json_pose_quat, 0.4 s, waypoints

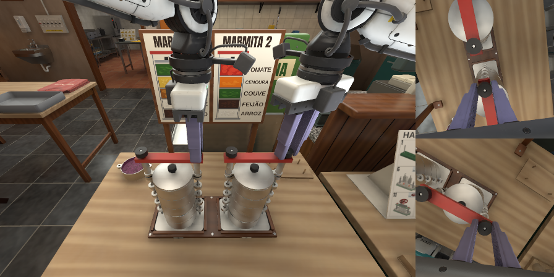R 432 -184 301, 0 0 -100, 36 -93 0, 27. L 432 25 300, 0 0 -100, -100 6 0, 27. Base. Head 0 37. Camera 157 0 547, 80 0 -61, 0 -100 0
{"right": {"position": [0.432, -0.184, 0.301], "rotation": [0.000, -0.983, -0.181, -0.001], "gripper": 0.027}, "left": {"position": [0.432, 0.025, 0.300], "rotation": [0.000, 0.684, -0.729, -0.002], "gripper": 0.027}, "base": [0.000, 0.000, 0.000], "head": [-0.002, 0.651]}

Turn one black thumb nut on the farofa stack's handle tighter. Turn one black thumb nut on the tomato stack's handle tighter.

{"right": {"position": [0.432, -0.184, 0.300], "rotation": [-0.001, -0.963, 0.270, -0.002], "gripper": 0.017}, "left": {"rotation": [-0.002, 0.297, -0.955, -0.001], "gripper": 0.017}}
